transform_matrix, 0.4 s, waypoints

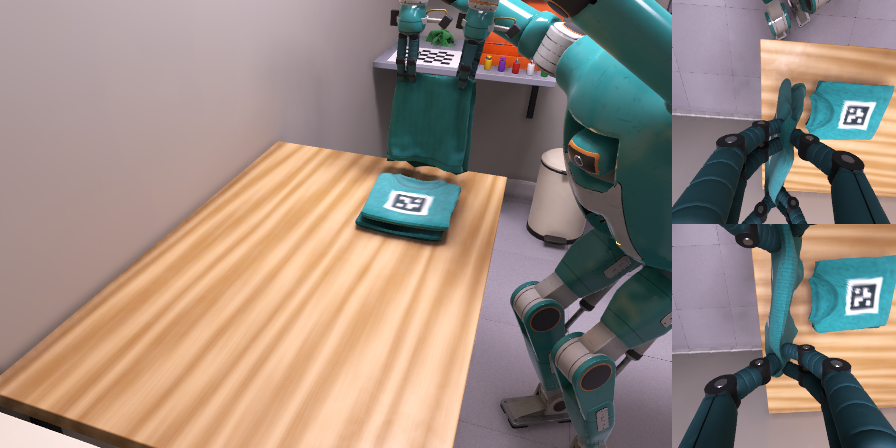R 451 -255 236, -1 3 -100, 52 85 2, 0, tips 0 -12 145, 12 5 147, -12 5 146. L 350 -190 239, 9 -7 -99, 51 86 -1, 2, tips 0 13 146, 12 -7 148, -12 -6 147. Base. Camera 882 913 572, -20 -84 -50, -98 22 2
right matrix: -0.853 0.521 -0.010 0.451 0.521 0.853 0.025 -0.255 0.022 0.016 -1.000 0.236; gripper: 0.000; thumb: 0.000 -0.012 0.145; index: 0.012 0.005 0.147; middle: -0.012 0.005 0.146
left matrix: -0.854 0.512 0.088 0.350 0.508 0.859 -0.067 -0.190 -0.110 -0.012 -0.994 0.239; gripper: 0.002; thumb: 0.000 0.013 0.146; index: 0.012 -0.007 0.148; middle: -0.012 -0.006 0.147
base: 0.000 0.000 0.000

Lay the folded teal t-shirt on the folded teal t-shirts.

right matrix: -0.862 0.507 -0.010 0.466 0.507 0.862 0.024 -0.229 0.021 0.015 -1.000 0.201; thumb: 0.000 0.007 0.136; index: 0.012 -0.010 0.140; middle: -0.012 -0.008 0.140
left matrix: -0.865 0.494 0.086 0.364 0.489 0.869 -0.073 -0.165 -0.111 -0.021 -0.994 0.204; gripper: 0.000; thumb: 0.000 -0.007 0.136; index: 0.012 0.010 0.139; middle: -0.012 0.009 0.140
